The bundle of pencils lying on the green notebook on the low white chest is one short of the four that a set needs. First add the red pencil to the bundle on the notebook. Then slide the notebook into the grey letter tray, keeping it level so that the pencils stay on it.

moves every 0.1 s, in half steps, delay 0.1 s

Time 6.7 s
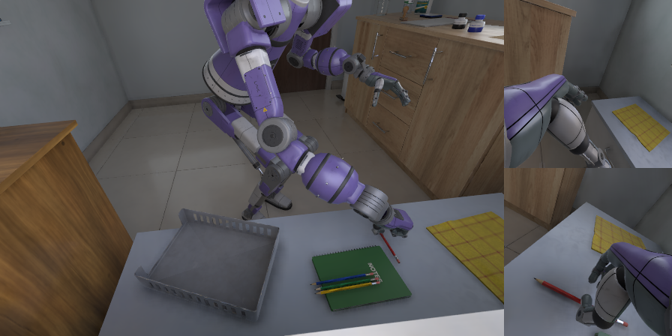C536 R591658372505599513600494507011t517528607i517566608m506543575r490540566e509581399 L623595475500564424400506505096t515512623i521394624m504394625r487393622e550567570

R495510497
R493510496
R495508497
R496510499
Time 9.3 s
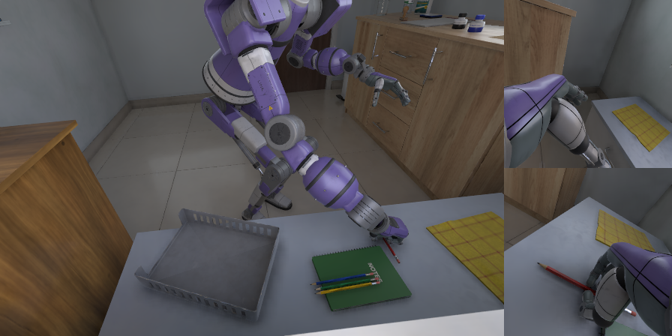C536 R589664371505599513599494508001t517534606i519556608m506543575r490540566e515579399 L623595475500564424400506505096t515512623i521394624m504394625r487393622e550567570

Rt500503500i501495499
Rt500503500
R500502500t500500499i500499499
Rt501502498i501497498m500500497r500500498
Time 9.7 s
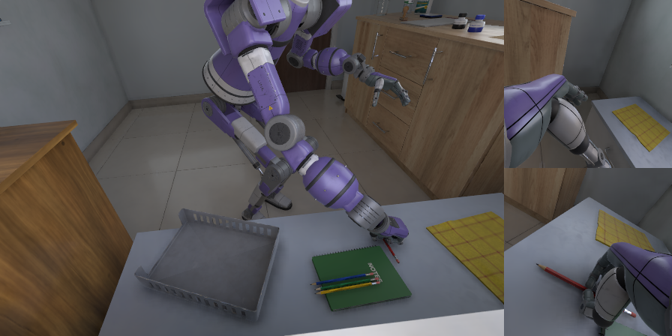C536 R589664371505599513599494508000t517536607i519553608m506543574r490540566e515579399 L623595475500564423400506505096t515512623i521394624m504394625r487393622e550567570

R500504500r500500497
Rt501503498i501496498m500500497r500500497
Rt500503499m500500497r500500497
Rm500500497r500500497
R499504502m500500497
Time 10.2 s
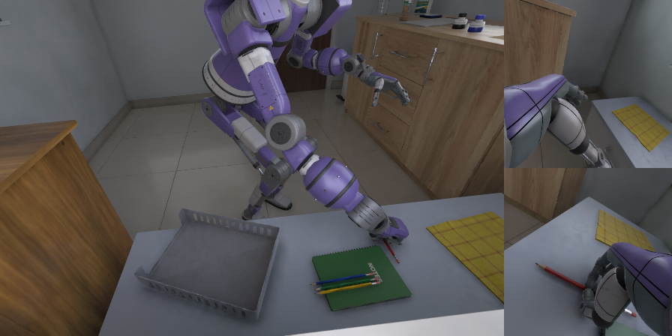C536 R589664371505599513599494508000t518536605i520553607m506543571r490540563e515579399 L623595475500564423400506505096t515512623i521394624m504394625r487393622e550567570

Rm500500497r500500497
hold
R499502502m500500497r500501498
hold
hold
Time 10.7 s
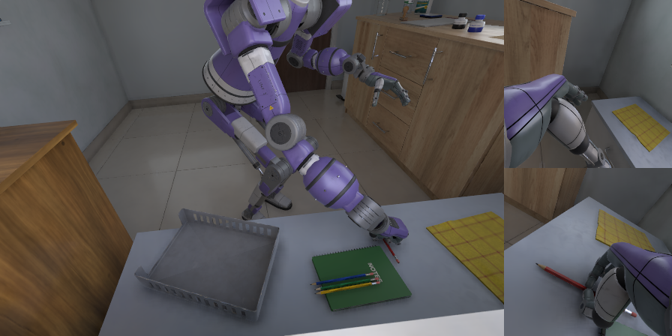C536 R589664371505599513599494508000t518536605i520553607m506543566r490541559e515579399 L623595475500564423400506505096t515512623i521394624m504394625r487393622e550567570

Rm500501499r500501499
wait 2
R500498500
R500494500
R500488500
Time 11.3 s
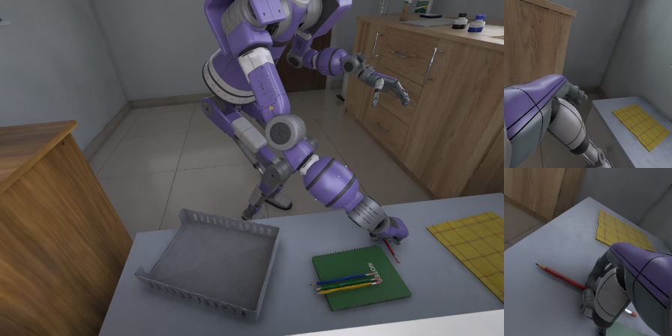C536 R589664371505599513599494508000t518536606i520553608m506544564r490542557e515579399 L623595475500564423400506505096t515512623i521394624m504394625r487393622e550567570

R498480499
R498470499
R499460498498502499500
R487458493495512495500
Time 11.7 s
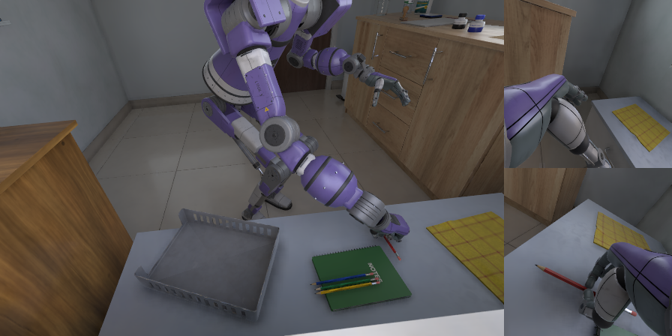C536 R589660371505599513599494508000t518536606i520553608m506544564r490542557e510580399 L623595475500564423400506505096t515512623i521394624m504394625r487393622e550567570

R477458486492522490500
R468466481489532485500
R462474478486538482500
R461480475484540481500
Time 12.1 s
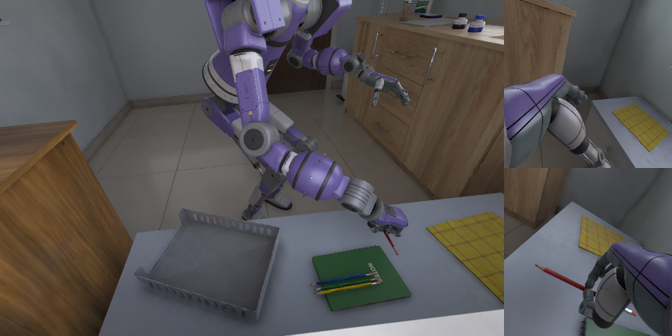C536 R585651368513599505599487493000t518536606i520553608m506544564r490542557e495584401 L623595475500564423400506505096t515512623i521394624m504394625r487393622e550567570

R461480475484540481500
R461482475484540481500
R461482475484542481500
R459484475484544481500
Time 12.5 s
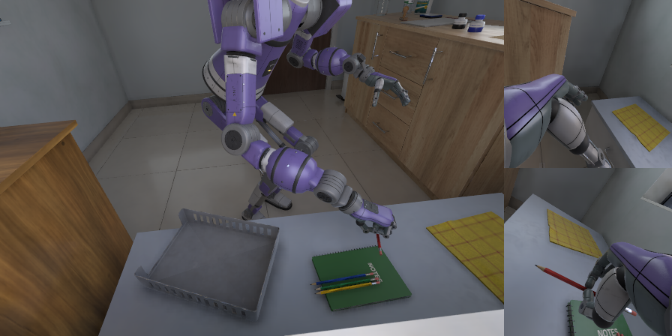C536 R577646362525596488590472467000t518536606i520553608m506544564r490542557e482589413 L623595475500564423400506505096t515512623i521394624m504394625r487393622e550567570

R458490472488544484500
R454496470493546488500
R455502468500546492500
R455510468507546496500
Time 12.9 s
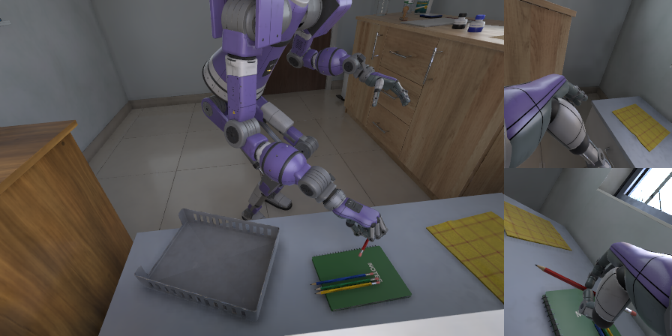C536 R568643356530591471571459443000t518536606i520553608m506544564r490542557e484593432 L623595475500564424400506505096t515512623i521394624m504394625r487393622e550567570

R455518468513546497500e563500545
R457520466515544498500e557498525
R457520466517544498500e557496513
R459522467519542499500e555494504
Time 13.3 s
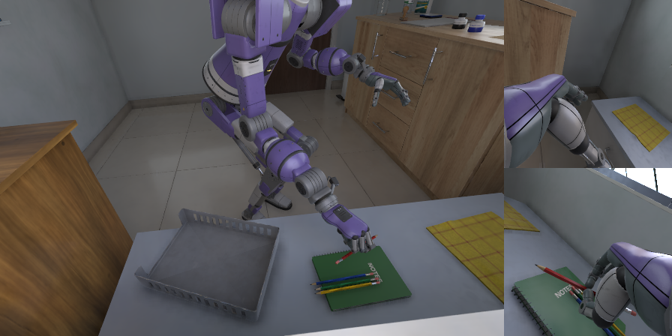C536 R558646348524592470547462420000t518536606i520552608m506544564r490542557e495593442 L623595475500564424400506505096t515512623i521394624m504394625r487393622e550567570

R462522470518540501500e547494494
R467520475516534500500e538494489
R473520478515528500500e529496485
R485526486508518500500e513498483
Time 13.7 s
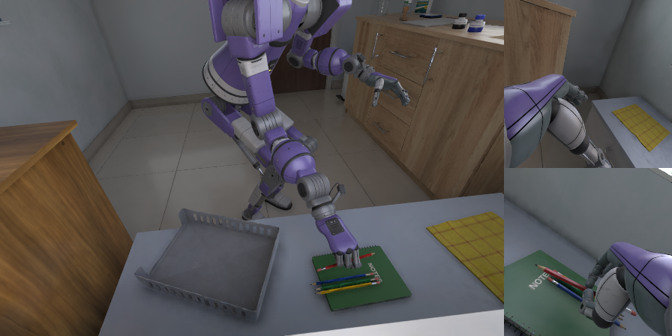C536 R549650341517596476521473406000t518536606i520553608m506544564r490542557e504592441 L623595475500564424400506505096t515512623i521394624m504394625r487393622e550567570

R495530495e498500485
R501520498e496500491
Re499500498
hold
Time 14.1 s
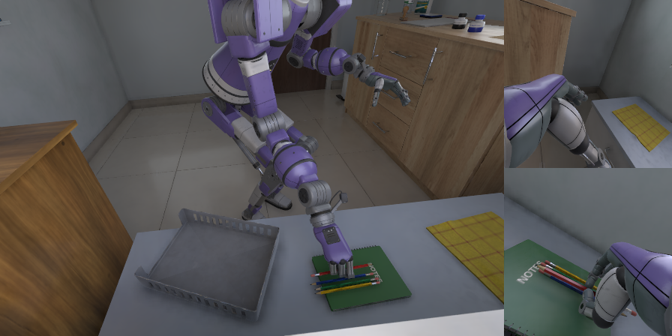C536 R547655340515596478514476404000t518536606i520553608m506544564r490542557e505592438 L623595475500564424400506505096t515512623i521394624m504394625r487393622e550567570

hold
R499502502
R499506502
R499508502502502501500e495502497
R499508502e491502494
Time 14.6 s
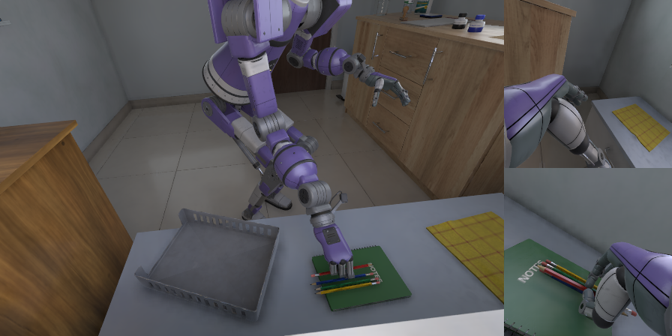C536 R547656340515596478514476404000t518536606i520553608m506544564r490542557e505592438 L623595475500564423400506505096t515512623i521394624m504394625r487393622e550567570

R499510502e491502494
R500510500e493500494
R500510500e493500494
R500510500e491500494
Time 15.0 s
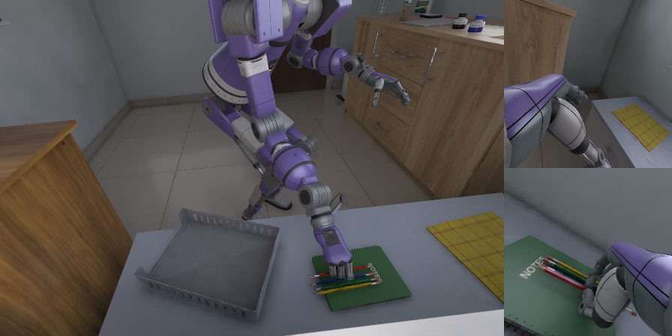C536 R547658340515597479513477404000t518536606i520553608m506544564r490542557e504593437 L623595475500564423400506505096t515512623i521394624m504394625r487393622e550567570

R500510500e491502494
R500508500e493502494
R500508500e493500494
R500510500e494500492
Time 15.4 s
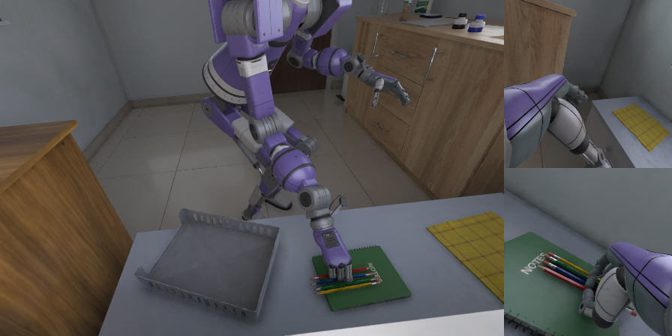C536 R547660340515597479513477404000t518536606i520553608m506544564r490542557e502593435 L623595475500564424400506505096t515512623i521394624m504394625r487393622e550567570

R500500500
hold
hold
R500500500
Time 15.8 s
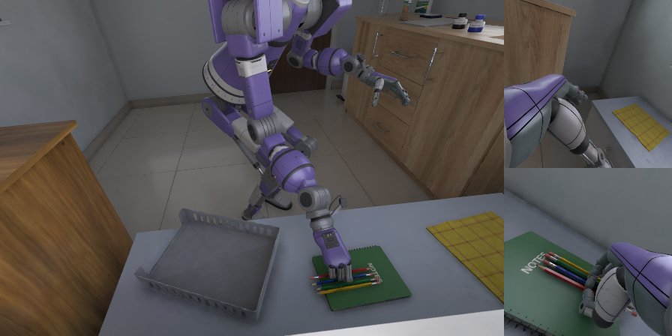C536 R547660340515597479513477404000t518536606i520553608m506544564r490542557e501593434 L623595475500564424400506505096t515512623i521394624m504394625r487393622e550567570

hold
Rt501504499i500496498
Rt501503499
Rt500501500i500498499
Rt500499500i501500500
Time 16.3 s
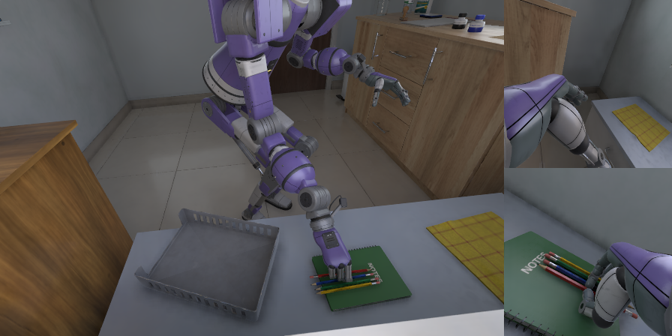C536 R547660340515597479513477404000t518536606i519553608m506544564r490542557e501593434 L623595475500564423400506505096t515512623i521394624m504394625r487393622e550567570

Ri501501500
Rt500498500i500502500
Rt500497500i500503500
Rt500495500i499506500m500500501r500500501
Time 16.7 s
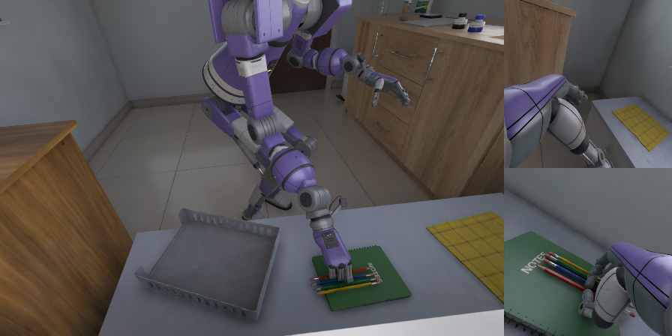C536 R547660340515597479513477404000t518535606i520553608m506544564r490542557e501593434 L623595475500564424400506505096t515512623i521394624m504394625r487393622e550567570

Rt500493502i499508500m500499505r500499504
Rt500493502m500500506r500499505
R499502502t499494501i499504500m500500506r500499506
Rt499495500m500500505r500499505
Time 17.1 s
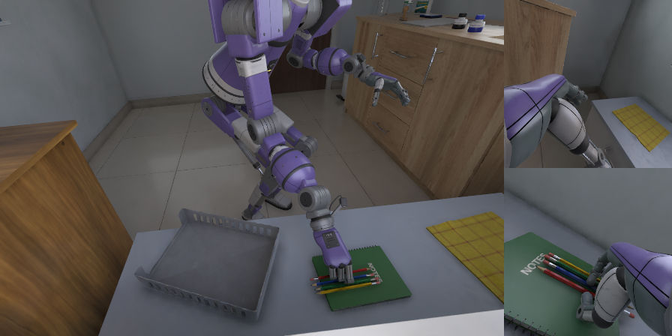C536 R547659340515597479513477404008t518529607i519562608m506544569r490541561e501593434 L623595475500564423400506505096t515512623i521394624m504394625r487393622e550567570

hold
Re492500498
R499502502m500500501
Rt500499500e486502496
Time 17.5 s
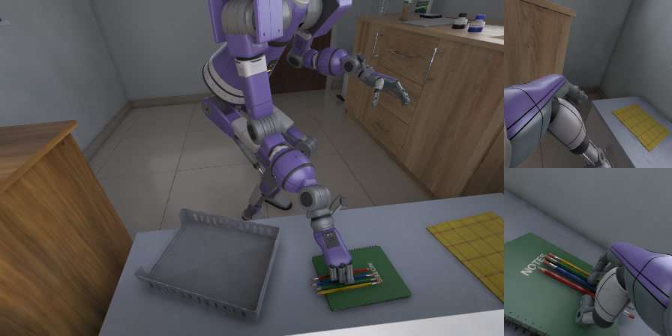C536 R547659340515597479513477403011t517527606i518563608m506544573r490540566e500593434 L623595475500564423400506505096t515512623i521394624m504394625r487393622e550567570

R499496502
R498488501t500501499e482502497
R500476500t500502500e474500495
R502466499t500504500e470500490
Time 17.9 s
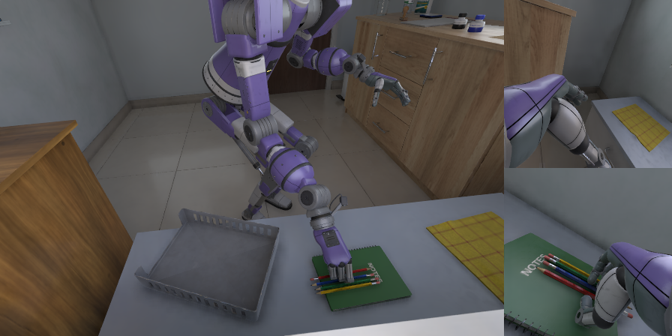C536 R547658340515597479513477403012t517526606i518563608m506543574r490540566e497593433 L623595475500564423400506505096t515512623i521394624m504394625r487393622e550567570

R507464496508500502500t500504500e472498474
R516472494519500507500t500503500e483496452
R525482492526500511500e498492437
R527490492529498514500e512486431
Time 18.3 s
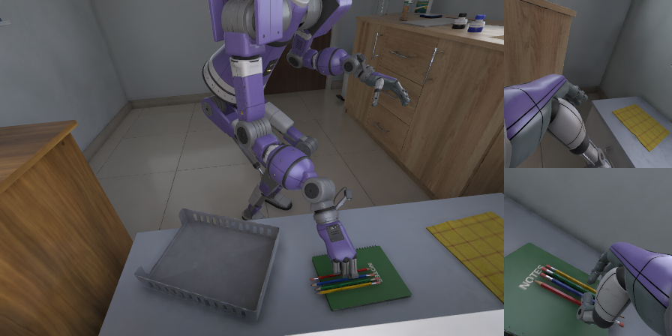C536 R548651340512598485513484402007t517531606i518563608m506543574r490540566e492593428 L623595475500564423400506505096t515512623i521394624m504394625r487393622e550567570

R527492492529498514500e519482428
R522496493528500513500e521480435
R518498494522500512500e524482448
R514496495516500508500
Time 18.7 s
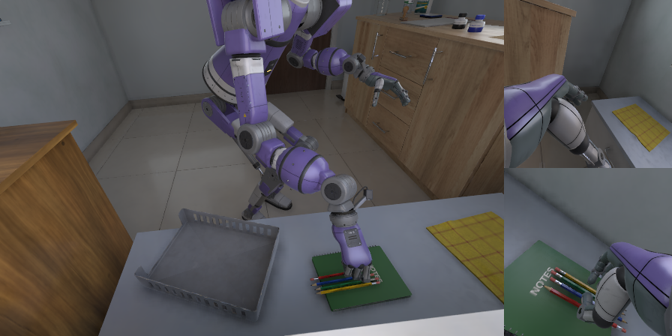C536 R553650339502600506514505401007t517531606i518563608m506543574r490540566e495590413 L623595475500564424400506505096t515512623i521394624m504394625r487393622e550567570

R509498498509500504500
R502498499504500501500
hold
R501500498
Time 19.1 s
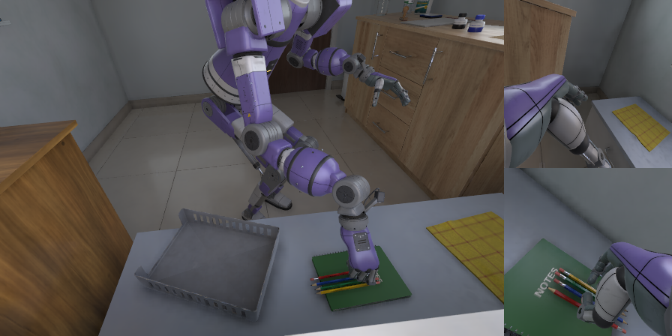C536 R555650339498599514513514402007t517531606i518563608m506543574r490540566e499588409 L623595475500564424400506505096t515512623i521394624m504394625r487393622e550567570

hold
hold
Rt500497503i499505503m500501503r500500501
Rt500481514i498521507m499508519r499501511
